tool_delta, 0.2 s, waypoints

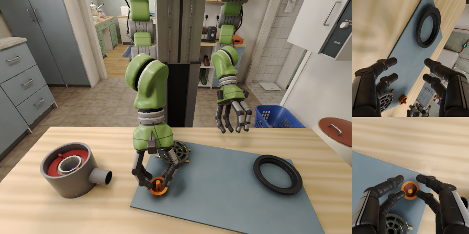R -36 373 223, 8 91 -40, -99 2 -15, 23, tips 18 -20 147, 18 19 147, -18 19 146, -18 -19 146. L 214 366 412, 12 72 -69, 37 -67 -64, 52, tips 18 34 146, 18 -34 146, -18 -34 146, -18 35 146. Base. Camera 468, 2 61 79, 100 -3 0

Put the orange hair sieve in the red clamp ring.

R500496500501501494501t500500500m500500500r500500500 L556512498496507492501t500501500i500500500m500501500r500500500 B500500500
